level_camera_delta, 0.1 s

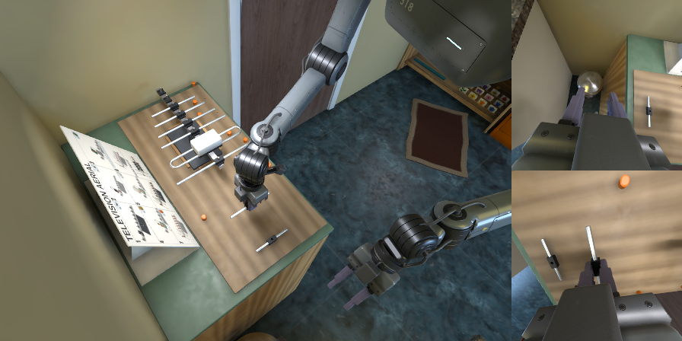R 17 883 446, 0 100 -1, -60 0 80, 15. L 224 760 162, -53 77 -36, -56 0 83, 44. Base. Camera 967, 3 84 54, 100 -4 0

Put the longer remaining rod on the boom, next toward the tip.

R489451515501500500485 L500500500 B500500500
